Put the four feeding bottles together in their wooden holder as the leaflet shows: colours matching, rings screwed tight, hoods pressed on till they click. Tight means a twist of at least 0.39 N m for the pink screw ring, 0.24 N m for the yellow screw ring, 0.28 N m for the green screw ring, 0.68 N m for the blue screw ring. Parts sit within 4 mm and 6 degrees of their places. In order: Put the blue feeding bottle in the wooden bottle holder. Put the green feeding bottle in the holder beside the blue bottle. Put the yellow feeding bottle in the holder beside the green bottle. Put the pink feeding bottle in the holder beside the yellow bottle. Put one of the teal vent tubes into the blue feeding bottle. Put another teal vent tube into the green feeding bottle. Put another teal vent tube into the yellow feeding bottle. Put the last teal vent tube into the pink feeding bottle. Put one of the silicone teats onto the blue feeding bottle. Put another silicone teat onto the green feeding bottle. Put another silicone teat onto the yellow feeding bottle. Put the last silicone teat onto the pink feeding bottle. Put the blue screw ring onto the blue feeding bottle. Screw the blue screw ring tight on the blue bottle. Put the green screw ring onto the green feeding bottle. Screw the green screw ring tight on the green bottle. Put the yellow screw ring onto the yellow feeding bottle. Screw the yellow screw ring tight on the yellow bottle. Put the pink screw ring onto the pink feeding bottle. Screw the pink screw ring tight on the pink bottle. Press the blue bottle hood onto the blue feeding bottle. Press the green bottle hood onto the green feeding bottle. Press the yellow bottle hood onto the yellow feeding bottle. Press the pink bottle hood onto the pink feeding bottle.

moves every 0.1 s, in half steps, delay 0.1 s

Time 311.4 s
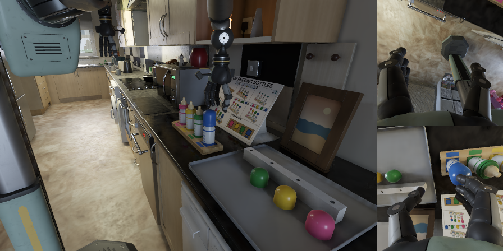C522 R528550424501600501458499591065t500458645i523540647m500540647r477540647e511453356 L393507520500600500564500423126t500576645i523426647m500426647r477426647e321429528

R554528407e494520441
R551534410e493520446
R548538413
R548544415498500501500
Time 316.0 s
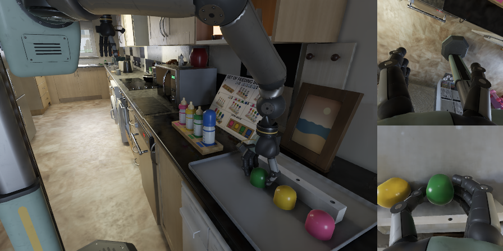C522 R554594381500600500457500590052t500465645i523531647m500534647r477531647e509477341 L393507520499600500564501423126t500576645i523426647m500426647r477426647e321429528

Ri500494500r500495500
Ri500494500r500495500
R498494501i500494500r500495500
R495472504i500499500r500495500
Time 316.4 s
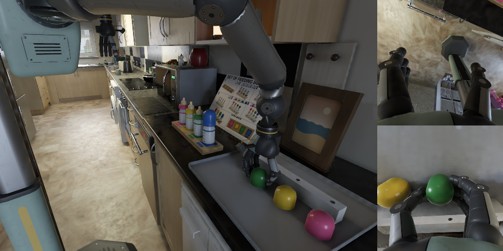C522 R554594381500600500457500590053t500463645i523525647m500534647r477526647e509477341 L393507520499600500564501423126t500576645i523426647m500426647r477426647e321429528

R489446512r500495500
R479426532r500498500
R466420553t500511498i500493498m500495499r500496498e502464506 Le503498501
R459420568t500521495i500488497m500489498r500491497e505464515
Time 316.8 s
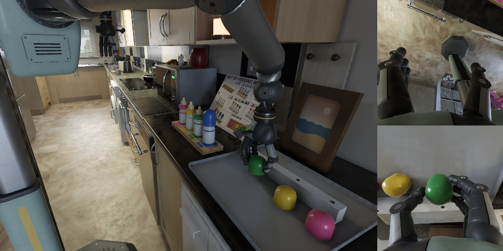C522 R550580388500600500457500590052t500463645i523524647m500533647r477524647e508471338 L393507520499600500564501423126t500576645i523426647m500426647r477426647e321429528

R454426573t500529491i500484495m500486497r500486495e506472525
R455434575t500527492e508478533
R452436580t500526492i500484495m500485497r500485496e510474545
R450440581m500485497r500485496
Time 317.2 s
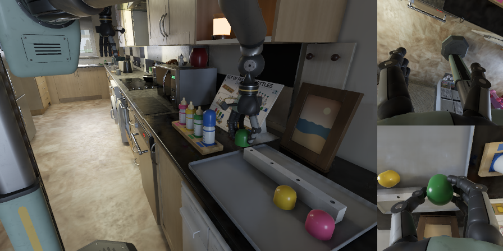C522 R541565404500600500457500590046t500468644i523522646m500531646r477522646e510465343 L393507520499600500564501423126t500576645i523426647m500426647r477426647e321429528

R448442582501500502500
R449446584e508464565
R448448586e506456570
R448452586e502462573
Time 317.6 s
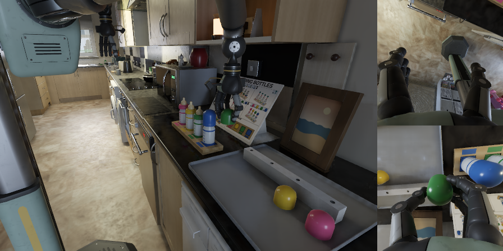C522 R530553423500600500457500590046t500467644i523521646m500530646r477521646e512457356 L393507520499600500564501423126t500576645i523426647m500426647r477426647e321429528

R445454589e497458581
R446460587e493462582
R445464589e491474583
R445474589e488484586
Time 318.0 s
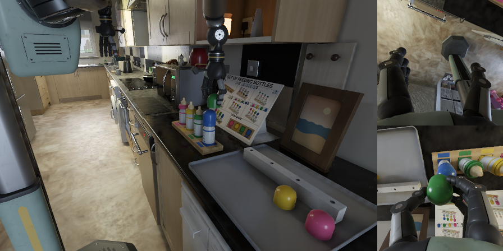C522 R518544442500600499457501590046t500467644i523520646m500531646r477521646e511449373 L393507520499600500564501423126t500576645i523426647m500426647r477426647e321429528

R445486589e479478593
R451506577i500488496e479488585
R463524560e485508566
R477532533
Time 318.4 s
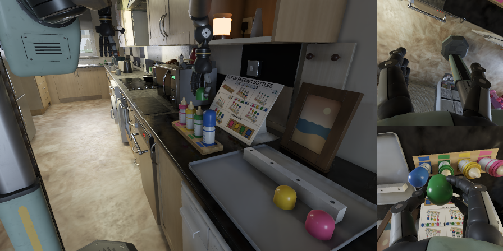C522 R508545460500600499457501590045t500467644i523521646m500530646r477520646e507447391 L393507520499600500564501423126t500576645i523426647m500426647r477426647e321429528

R491530511
R497518499
R501506496
hold
